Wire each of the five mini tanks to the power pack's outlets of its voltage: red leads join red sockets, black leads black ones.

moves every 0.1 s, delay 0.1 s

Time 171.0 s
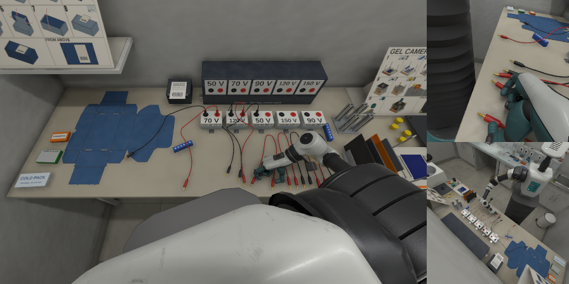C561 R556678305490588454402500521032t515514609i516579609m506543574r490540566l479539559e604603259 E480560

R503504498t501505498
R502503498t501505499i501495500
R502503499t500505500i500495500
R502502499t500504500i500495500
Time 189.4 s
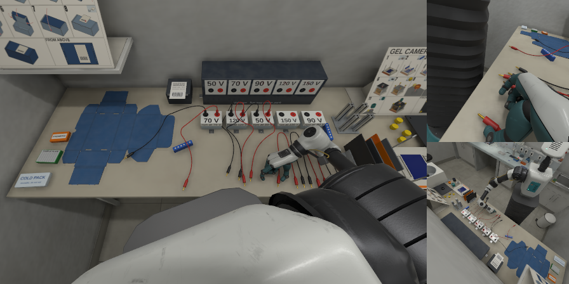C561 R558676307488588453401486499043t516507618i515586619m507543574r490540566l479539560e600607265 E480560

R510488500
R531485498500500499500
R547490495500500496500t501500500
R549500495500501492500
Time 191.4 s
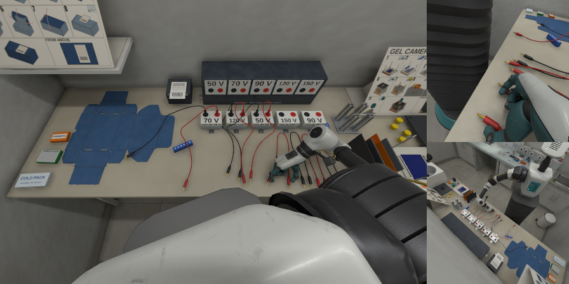C561 R571677305498588453400500504039t515509617i515583616m507543574r490540566l479539560e606599264 E480560

R506503500500514500500t501504493i501496493
R505503499500510500500t501504495i501496496
R504504498t501504496i501496498
R503503498t501505498i501495500
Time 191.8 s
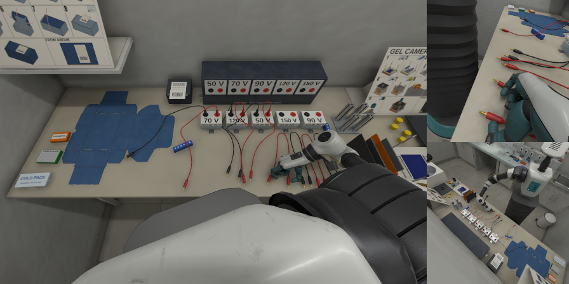C561 R573679306491588454402499519030t516515608i516577608m507543574r490540566l479539560e608597261 E480560

R502503499t501505499i501495500
R502501500t500505500i500495500
R502501500t500504500i500495500
R503500500i500495500
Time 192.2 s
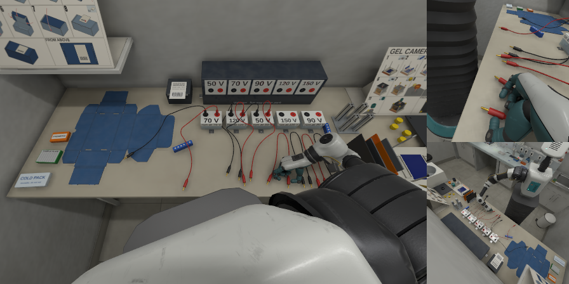C561 R574680305490588454402500520021t516521606i517571608m507543574r490540566l479539560e608597261 E480560

R503500500i501495500
R503500500t501503500i501495500
R503501500i500495500
R503500499t500503501i500495500
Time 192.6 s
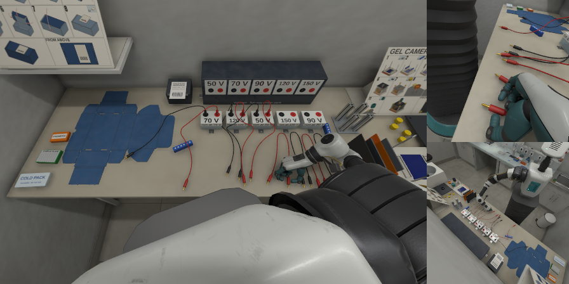C561 R575680305491589454402500520014t517525606i518565608m507543574r490540566l479539560e608597261 E480560

R502500499t500503500i501495500
R502500499t500503500i501495500
R502500500t500503500i501495500
Rt499504501i500496501
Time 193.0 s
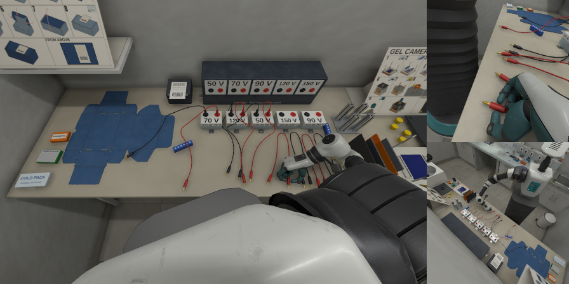C561 R577681305490589454402500520006t518530606i519558607m507543574r490540566l479539560e608597261 E480560

R501500500t499504501i500496501
Rt499504500i500495500
Rt500505497i501495496l500500499
Rt502517490i504484488m500500497r500500497l500500498
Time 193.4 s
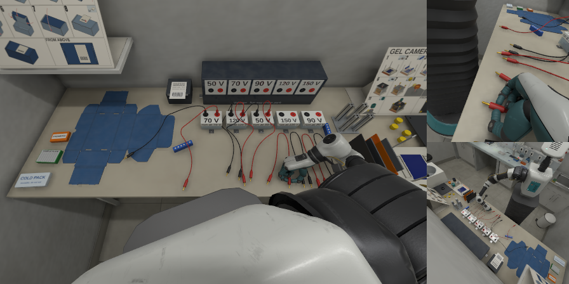C561 R577680305490589454402499520001t518533607i519555608m507543574r490540566l479539560e608597262 E480560

Rt503527481i506476479l501500497
Rt504528480i507475478m500500497r500500497
Rt504529479i507473477m500500497r500500497l501501497
Rm500500497r500500497
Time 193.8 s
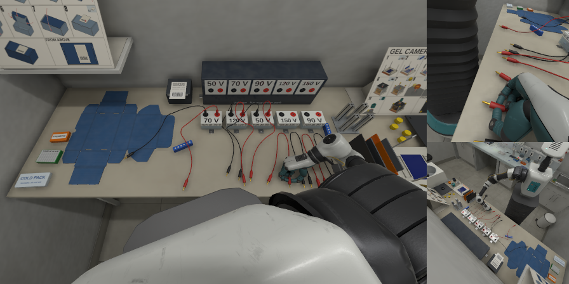C561 R577681305490589454402499520000t518535605i519555607m507543571r490540563l479539557e608597262 E480560

R497493503503496500500m500500497r500500497l500500498
R495480508509488502500i507472476m500500497r500500497l500500498
R490466519519481505500t504526480i507473477m500500497l500500498
R484460532530479511500t503523484i506475481m500500497r500501497l500501498
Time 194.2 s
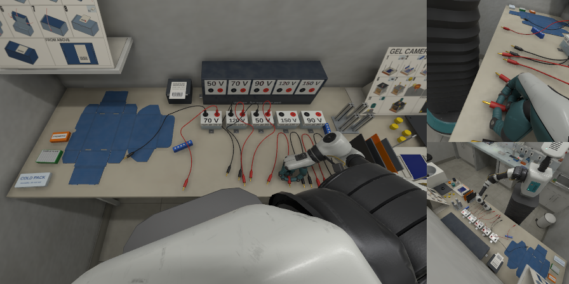C561 R577678306492590458401498514000t518536606i519556608m507543567r490540560l479539554e609595262 E480560

R480461544537481515500t503519487i505478484m500500497l500501498
R480464553541485517500t503521485i506477482
R485466559543490515500t503524482i506475479m500501498r499501499l500501499
R491468563544495512500t504527479i507473476
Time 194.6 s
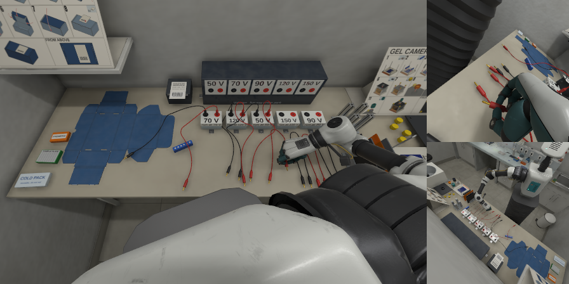C561 R570665322483598497403483485000t518536606i519555608m507543564r491541557l479540552e616582267 E480560

R499470563542499508500t504528478i507472474m500502499r499501499l500501499
R507472564541503505500r500502499
R517474563540507501500
R526477561538511497500
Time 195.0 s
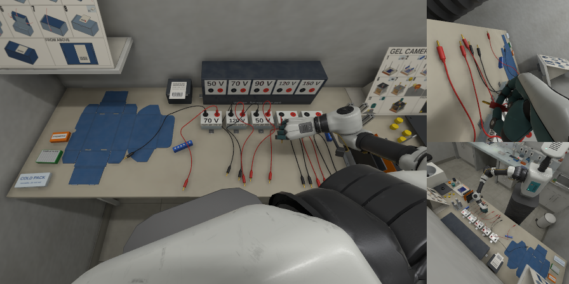C561 R569652351471580552406485471000t518536606i519555608m507545562r490543556l478542551e617576270 E480560

R535481557535514494500
R542485552532518493500
R544492545527521495500
R538501534520522500500
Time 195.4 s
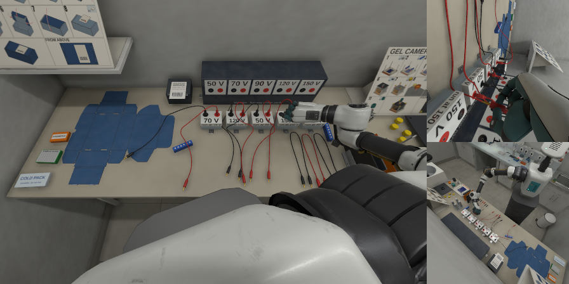C561 R581645371485555582402500483000t518536606i519555608m507546562r490543556l478542550e617578269 E480560

R526506522513518503500
R512505510
R503501503t504526480i507473476
Rt504523484i506475480m500500499r500500499
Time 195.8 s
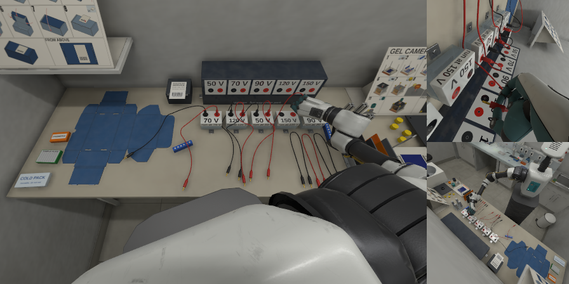C561 R593645382504538593400500505000t518536606i519555608m507546562r490543556l478542550e611590266 E480560

Rt503519487i505479484m500501498r500501498l500501499
Rt502515490i504482487
Rt502513493i504485490
Rm500499501r500500501l500500501
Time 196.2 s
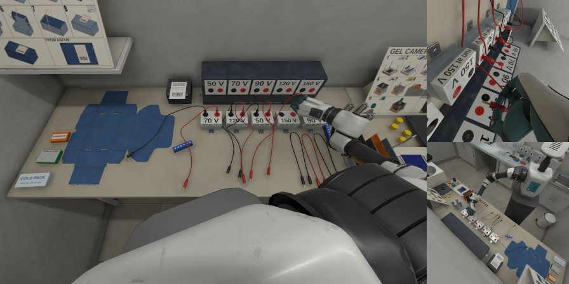C561 R593645382505537593400500505000t518536606i519555608m507547560r490544554l478543549e611591266 E480560

R499497498
hold
hold
hold
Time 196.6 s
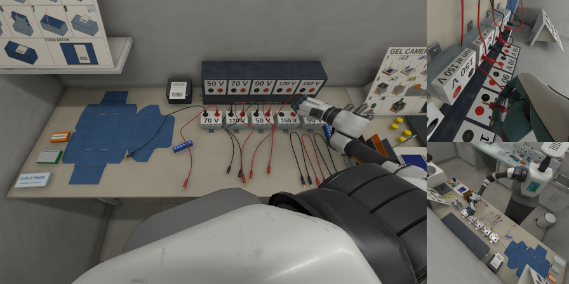C561 R594645381505537593400500505000t518535606i519555608m507545561r490544555l478543550e612590266 E480560

hold
hold
hold
hold
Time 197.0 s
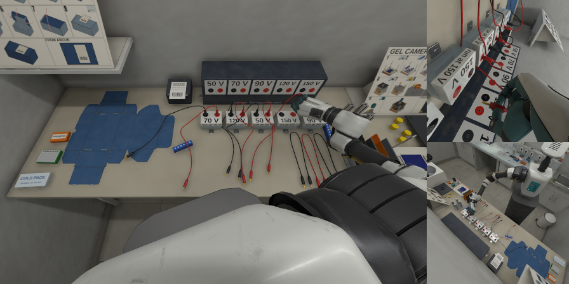C561 R594645381505537593400500505000t518535606i519554608m507545561r490544555l478543550e612590266 E480560

hold
hold
hold
hold
hold
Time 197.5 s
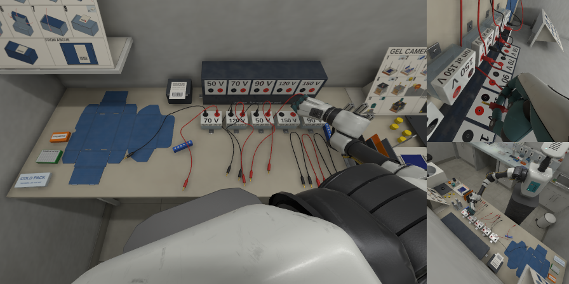C561 R593645381505537593400500505000t518535606i519554608m507545561r490544555l478543550e612590266 E480560

hold
R499511503502501504500
R499524506503501507500
R498533506503500507500t503516491i504484489m500500501r500499500l501499500
R497528505t502514492i503485490
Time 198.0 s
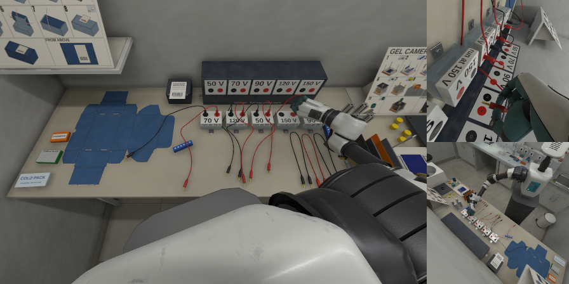C561 R594651383504535594400494506000t518535606i519554608m507545561r490544555l478543550e603602268 E480560

R497519502
R498510500
R499505499
R499504499
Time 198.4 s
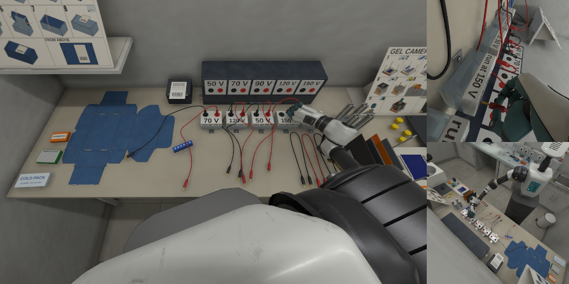C561 R593658384502534594400492505000t518535606i519554608m507545562r490543555l478542550e597607270 E480560

hold
Rt503517490i503482487
R500502500t504520487i504480484
Rt505523485i505478482
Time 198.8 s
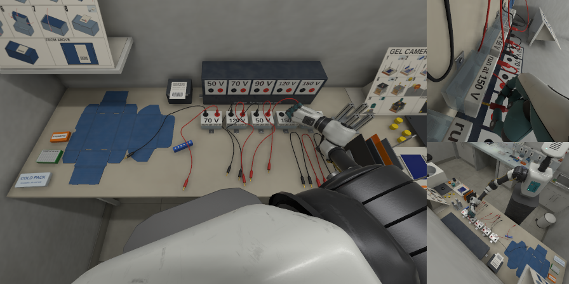C561 R593659384502534594400492505000t517535606i519555608m507545562r490543555l478542550e597608271 E480560

Rt505526482i506476479
Rt506528480i507474476
Rt506529478i507473474
R499501500
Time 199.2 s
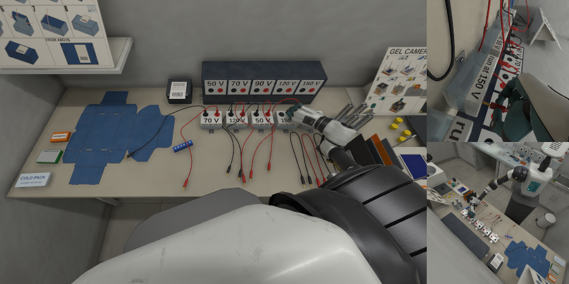C561 R593659384502534594400493505000t517535606i519555608m507545562r490543555l478542550e597608271 E480560

R499498500
R499495500
R499492500
R499490500t505526481i507474477
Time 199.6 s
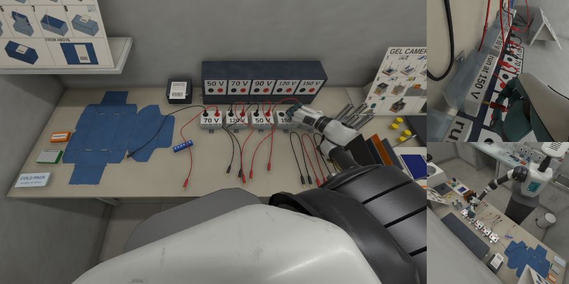C561 R593658384502535594400493505000t518536606i519555608m507545562r490543555l478542550e597607271 E480560

Rt504522485i506476481m500500499r499501499l500501499
Rt504519488i505479484m500501498r499501498
Rt503515491i504483488
Rt502513493i503485490
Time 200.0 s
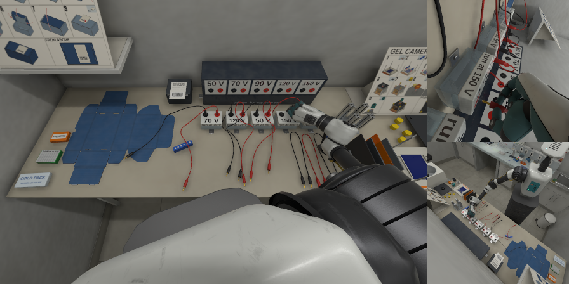C561 R593656384502534594400493505000t518536606i519555608m507546561r490544555l478543550e599606270 E480560

Rm500499501r500500501l500500501
hold
R498499499501500497500
R498501499502501493500
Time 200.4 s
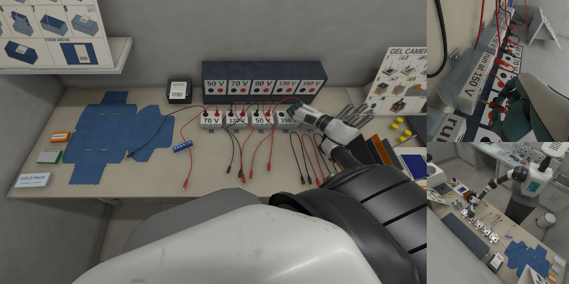C561 R593656384502534594400493505000t519535606i519554608m507545561r490544555l477543550e599606269 E480560

R498503499502501492500
R499503499
R499504500
R499504500
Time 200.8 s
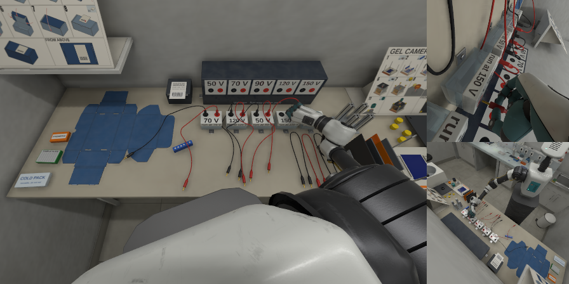C561 R593658384506532595400500506000t519535606i519554608m507545561r490544555l477543550e599607269 E480560

R498503500
Rt502514492i503485489m500500501l501499501
hold
Rt502516491i504483488
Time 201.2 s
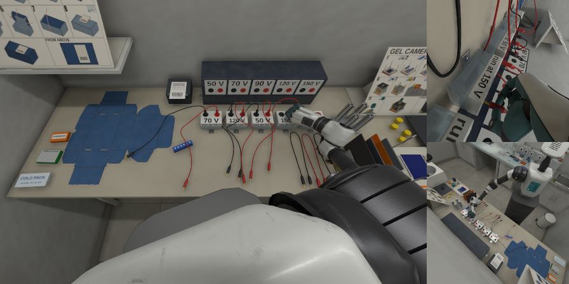C561 R593659384506532595400500506000t519535606i519554608m507545562r490544555l478542551e598607269 E480560

Rt502519488i504481485
R499500500t503524484i506477480
R499504500500500502500t504526481i507475477
R499508500500500504500t504529478i507473474
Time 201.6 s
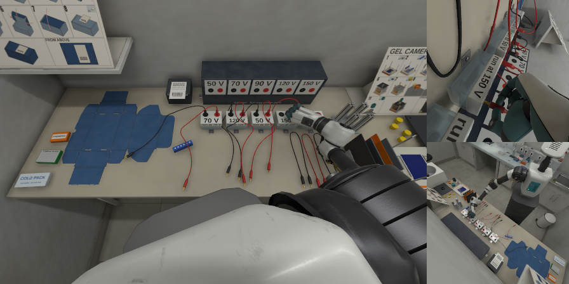C561 R593659384506532595400500506000t519535606i519554608m507545562r490544555l478542551e598607269 E480560

R499510500500500505500
R498510499501500507500
R498509499501500510500t505528479
R497509499500500510500
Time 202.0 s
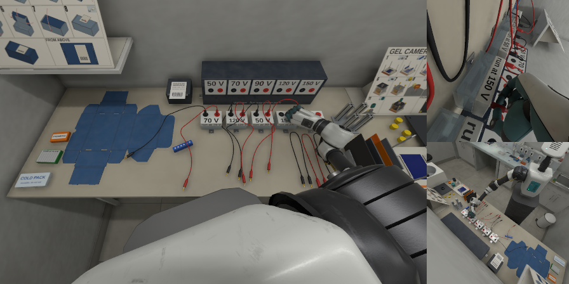C561 R594662384503532595400495505000t518536606i519555608m507545562r490544555l478542551e594610272 E480560

R497507500499500499500t505528478
R496508500499501491500
R497508501499501498500
R497507502500500507500
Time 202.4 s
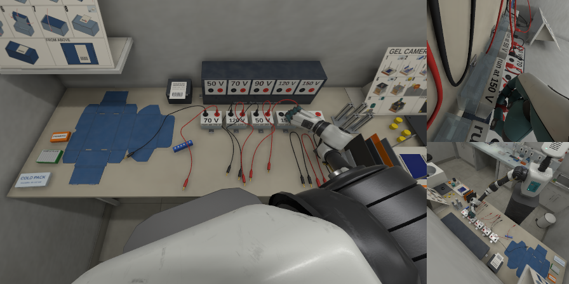C561 R594663384503532595400493505000t516537605i518556609m507545562r490544555l478542551e593611274 E480560

R497507501500500505500
R496506501499500498500
R495506501499501496500
hold
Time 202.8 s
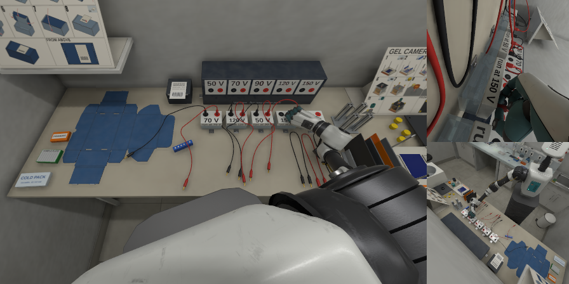C561 R594663384502532595401491505000t514537605i518556609m507545562r490544555l478542551e592611275 E480560

hold
R496501501499500495500t507525482i507473477
R496498502499500491500t503512493i503486491
R496497502500500491500t500499500i500500501
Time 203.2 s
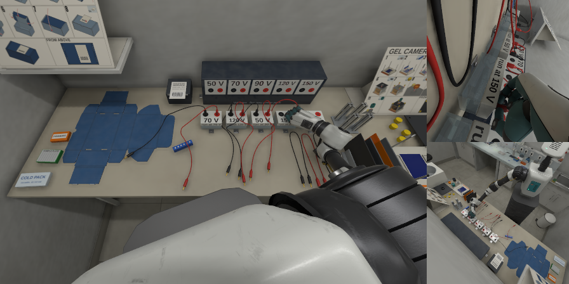C561 R594663384503533594400494505000t515537605i518556609m507545562r490544555l478542551e594610273 E480560

R496497500t499497500i499503500
R496494494t499496500i500505500
R496489486t500493500i499508499m500499504r500499502l500499501
R497479480t502494501m500499506r500497504l501498505
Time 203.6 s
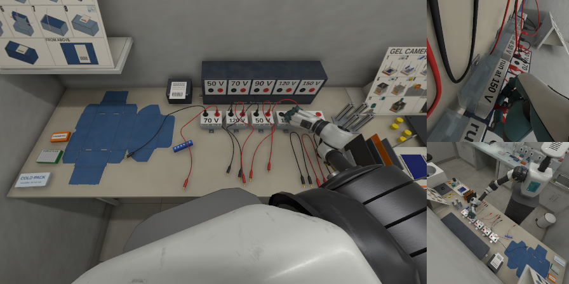C561 R593663383505532595400500505004t515533605i518559609m507545562r490544555l478542551e595609270 E480560

R498473479t502497501i499503500m500500506r500498504l501499504
R499477486t502501501m499500506r500498506l501498504
Ri500499500m499499505r500499505l501498503
Rt501502500m500499504r500500504l501499503
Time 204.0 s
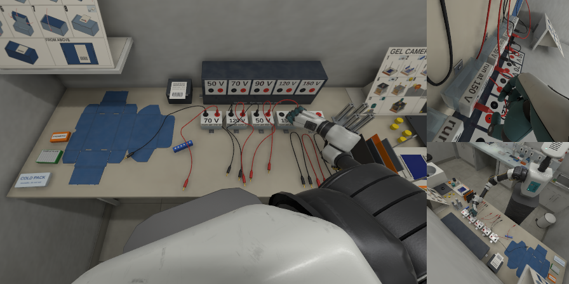C561 R593655376505532595400500505011t517529606i517564608m506544571r490540562l478539556e607599261 E480560

R498499501m500500502r500500502
Rm500500502r500500502l500500501
R495493495498495498500t499489500i499512499l500500501
R490484487493486494500t497481508i497522511
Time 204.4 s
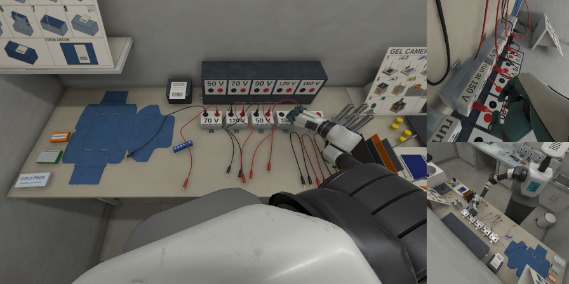C561 R593655376505532595400500505008t518530606i518564608m506544573r490540565l479539558e606599261 E480560

R482479475485476493500t496480512i498519511
R473483462474470494500t497487510
R471493451464471496500t498494504
R474502444457476497500
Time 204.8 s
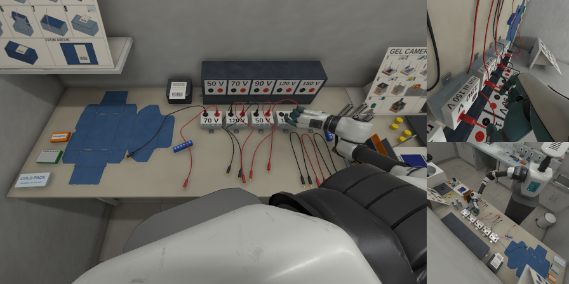C561 R586650368485547587402506480040t514509618i515586619m506543574r490540566l479539559e615583265 E480560

R485509439452485496500t501500500
R497515437450493493500t502500500
R508517437449501489500
R515519439449507485500
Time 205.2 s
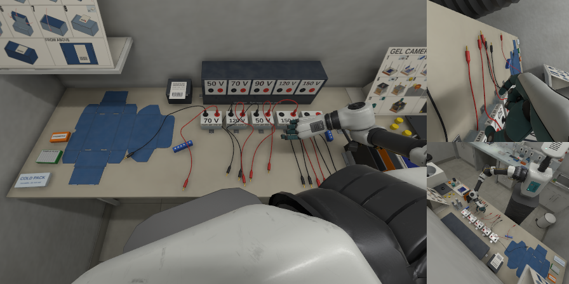C561 R579655345473587542410492458042t514508618i515586619m506543574r490540566l479539559e618572272 E480560

R520519445451512482500
R523520450453516480500
R521520458458519481500
R516522468467521486500
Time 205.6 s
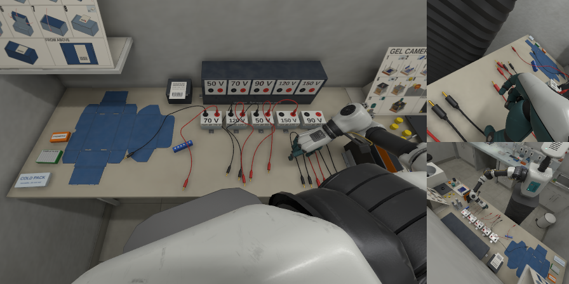C561 R587663322493599485403490477042t515508618i515586619m506543574r490540566l479539559e615582271 E480560

R509519480477518491500
R504512490488511495500
R500503497
hold
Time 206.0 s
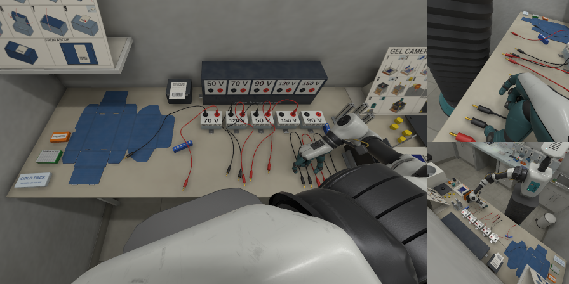C561 R592670312499588453400500501042t515508618i515586619m506543574r490540566l479539559e610592271 E480560

hold
hold
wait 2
R499498501
hold
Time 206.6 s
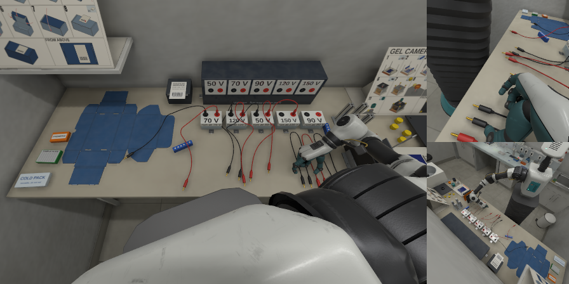C561 R592670312500588453400500501042t515508618i515586619m506543574r490540566l479539559e610592271 E480560

hold
hold
R490501492500499506500
R482505485500499511500
R480510483500499512500
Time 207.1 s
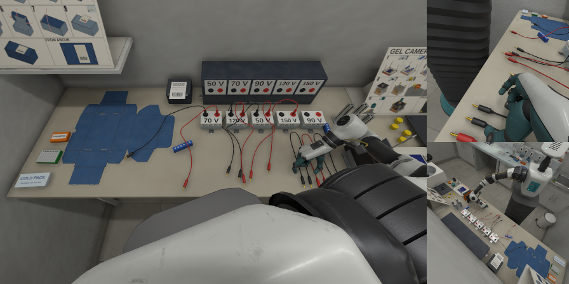C561 R590670310496588453400496501042t515508618i515586619m506543574r490540566l479539559e609593269 E480560

R485511488500500509500
R491510493
R494508497
R491504500
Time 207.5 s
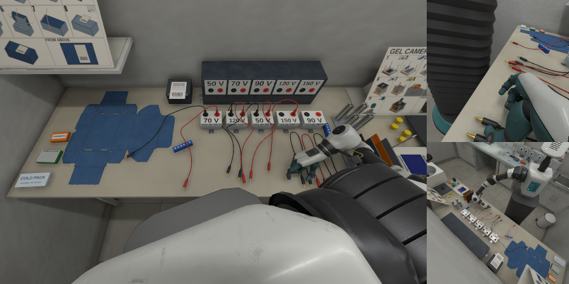C561 R585675306487587453401486500042t515508618i515586619m506543574r490540566l479539559e606598268 E480560

R484501501
R475499502
R469499503t499500500
R470499505
